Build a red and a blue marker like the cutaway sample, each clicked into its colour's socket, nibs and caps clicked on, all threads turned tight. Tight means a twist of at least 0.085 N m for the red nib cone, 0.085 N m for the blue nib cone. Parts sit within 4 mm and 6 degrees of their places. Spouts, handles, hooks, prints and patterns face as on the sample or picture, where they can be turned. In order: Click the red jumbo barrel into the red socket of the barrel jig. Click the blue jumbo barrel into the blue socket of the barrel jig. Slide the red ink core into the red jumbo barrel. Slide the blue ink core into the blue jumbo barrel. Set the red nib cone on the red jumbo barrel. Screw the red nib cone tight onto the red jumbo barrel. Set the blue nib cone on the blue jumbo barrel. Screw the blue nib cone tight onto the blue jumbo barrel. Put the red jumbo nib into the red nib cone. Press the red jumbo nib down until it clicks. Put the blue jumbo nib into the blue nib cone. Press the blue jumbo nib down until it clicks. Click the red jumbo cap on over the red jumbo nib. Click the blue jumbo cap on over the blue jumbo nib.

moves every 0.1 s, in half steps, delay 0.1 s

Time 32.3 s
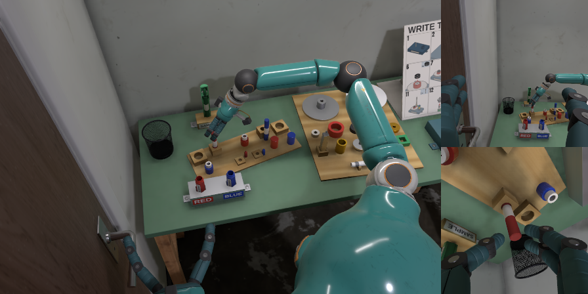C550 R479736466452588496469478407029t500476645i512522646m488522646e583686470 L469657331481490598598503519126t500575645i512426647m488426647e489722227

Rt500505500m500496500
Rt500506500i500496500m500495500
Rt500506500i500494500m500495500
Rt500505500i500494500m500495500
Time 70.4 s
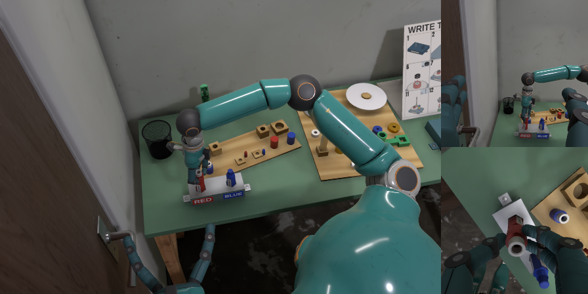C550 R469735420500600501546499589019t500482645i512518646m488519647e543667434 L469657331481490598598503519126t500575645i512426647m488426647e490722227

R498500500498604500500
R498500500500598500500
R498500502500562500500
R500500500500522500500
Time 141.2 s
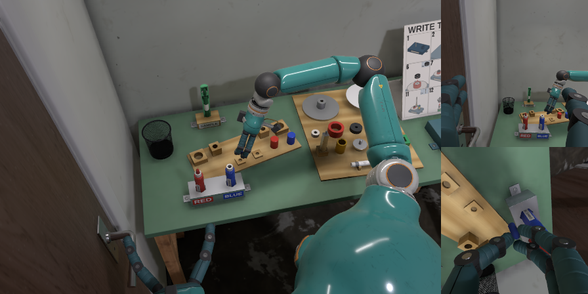C550 R499727435467591476493473404000t500491646i512512647m488505646e589679469 L469657331481490598598503519126t500575645i512426647m488426647e490722227

R458466448498500502500
R474490468
R490512488498500500500
R498516500
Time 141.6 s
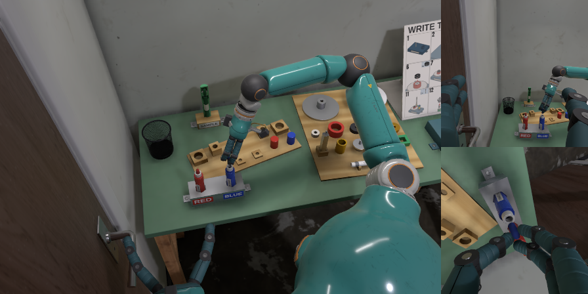C550 R492722426467591475493471404000t500491646i512512647m488505646e581678466 L469657331481490598598503519126t500575645i512426647m488426647e490722227

hold
hold
hold
R502504500
R504508503498500498500
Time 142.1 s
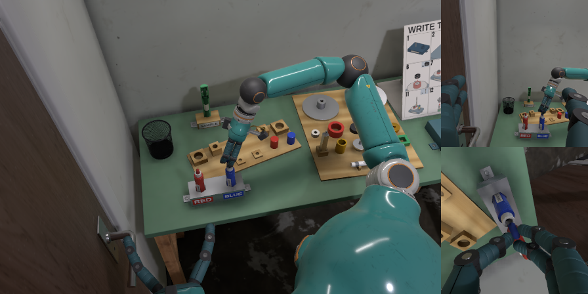C550 R492723426467591475493471405000t500491646i512512647m488505646e581678467 L469657331481490598598503519126t500575645i512426647m488426647e490722227

R504510503
R502510500
R500512500
R500512500
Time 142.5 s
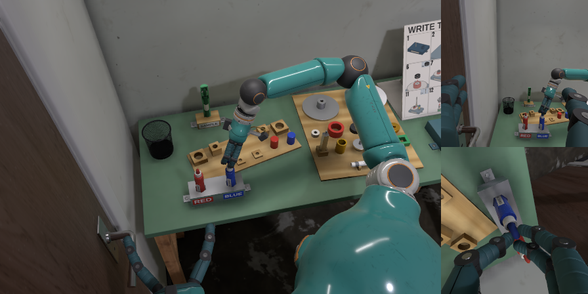C550 R492725426468591474493470405000t500491646i512512647m488505646e582679467 L469657331481490598598503519126t500575645i512426647m488426647e490722227

hold
hold
Rt500503499i500495498
Rt500501500i500498500
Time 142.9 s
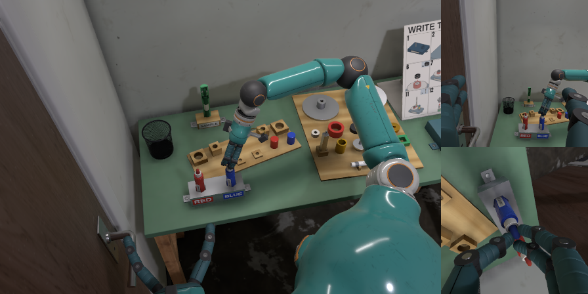C550 R492727426468591474493470405000t500491645i512512647m488505646e582680467 L469657331481490598598503519126t500575645i512426647m488426647e490722227

Rt500499500i500501500m500501500
Rt500498500i500502500m500503500
Rt500496500i500503499m500504500
Rt500494500i500504499m500505500
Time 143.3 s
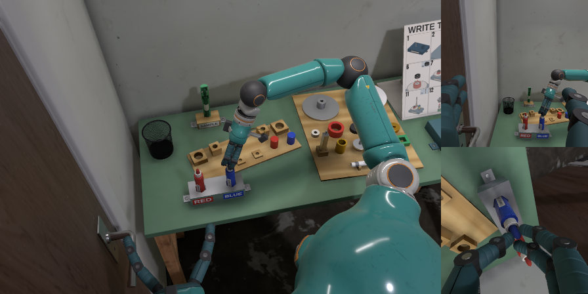C550 R492727426468591474493470405003t500491645i512515648m488507646e582680467 L469657331481490598598503519126t500575645i512426647m488426647e490722227

Rt500485500i500511499m500513500
Rt500486501i500508500m500512501
Rt500492500i500504500m500510501
hold
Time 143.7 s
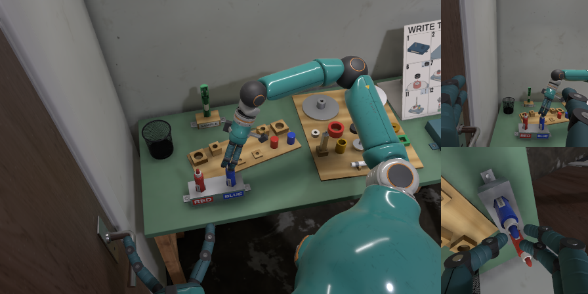C550 R492727426468591474493470405026t500478645i512523647m488518646e582680467 L469657331481490598598503519126t500575645i512426647m488426647e490722227

R500498500502500500500i500499500e501490496
R500490500508500500500i500499500
R500482498516502499500m500501500
R499476494527502499500
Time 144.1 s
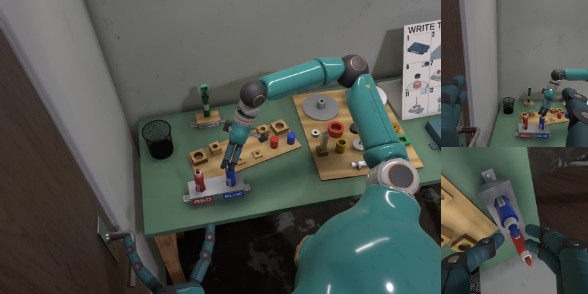C550 R492725426468592478493474404027t500477645i512522647m488521647e581677466 L469657331481490598598503519126t500575645i512426647m488426647e490722227

R500474492533502501500
R501484484533502499500
R503498478533502499500
R503506476535502499500
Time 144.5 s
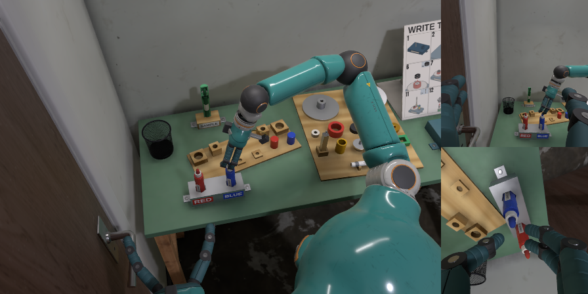C550 R493721424468595501491498400027t500477645i512522647m488521647e576669460 L469657331481490598598503519126t500575645i512426647m488426647e490722227

R503508476533502499500
R503508476529502500500e470468465
R502506482524502501500
R500504490514502501500
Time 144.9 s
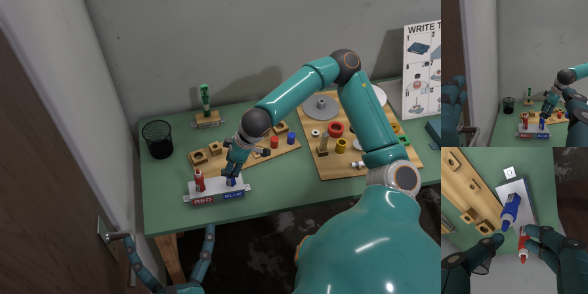C550 R493723420468592523490521403027t500477645i512522647m488521647e569663453 L469657331481490598598503519126t500575645i512426647m488426647e490722227

hold
hold
hold
R502506500
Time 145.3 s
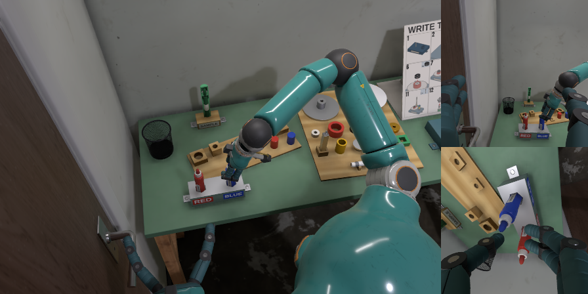C550 R493723419468591527489525404027t500477645i512522647m488521647e568662453 L469657331481490598598503519126t500575645i512426647m488426647e490722227

R504514501
R502516502
R500516502
R502520500t500500501
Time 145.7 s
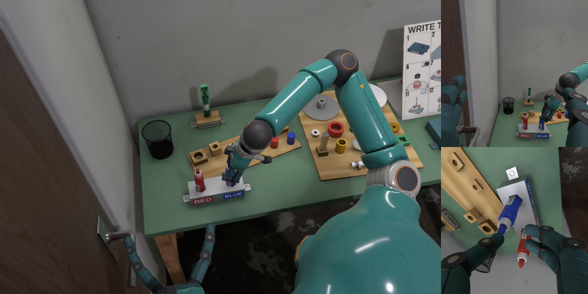C550 R493725420467590527489525404027t500477645i512522647m488521647e568663453 L469657331481490598598503519126t500575645i512426647m488426647e490722227

R502526500
R502530500
R502534500
hold
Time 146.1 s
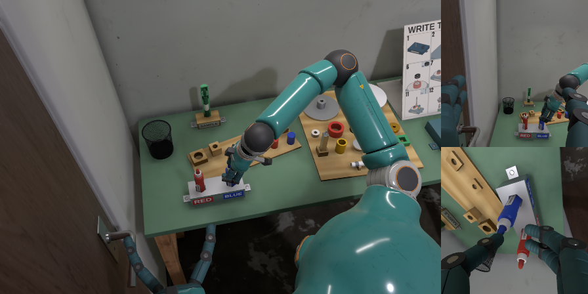C550 R494726419466590529488526404028t500476645i512522647m488521647e568663453 L469657330481490598598503519126t500575645i512426647m488426647e490722227

hold
R501532504t500502502
Rt500503502
R501530504
R501518504493500494500
